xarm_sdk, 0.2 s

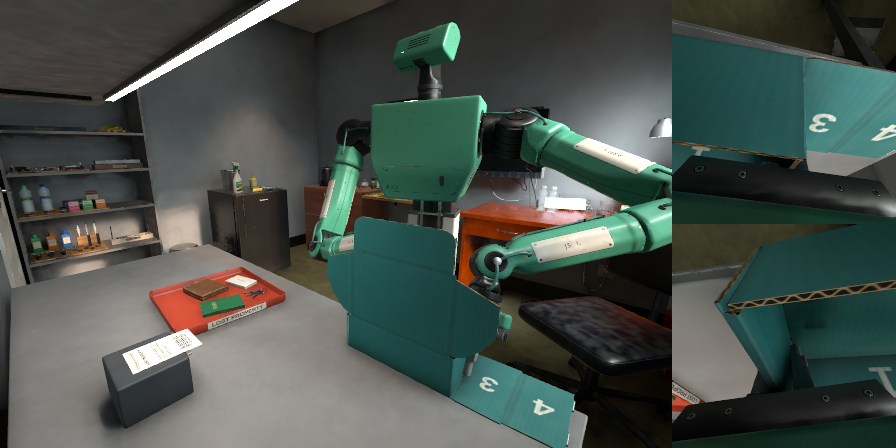R 509 -18 33, 36 -22 -91, 23 96 -14, 17. L 538 212 21, 46 -11 -88, 23 97 0, 3. Base. Camera 1099 255 429, -84 -48 -23, -49 87 -2
right.set_servo_cartesian([508.9, -18.4, 33.3, -171.3, 23.2, 170.0])
right.set_gripper_position(128)
left.set_servo_cartesian([537.7, 211.6, 20.7, -179.8, 28.1, 166.8])
left.set_gripper_position(21)
base.move(0.0, 0.0, 0.0)

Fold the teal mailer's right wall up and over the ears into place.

right.set_servo_cartesian([510.5, -22.6, 30.7, -168.9, 23.0, 169.9])
right.set_gripper_position(69)
left.set_servo_cartesian([536.1, 212.2, 11.8, -179.8, 28.9, 166.3])
left.set_gripper_position(0)
base.move(0.1, 0.0, 0.0)
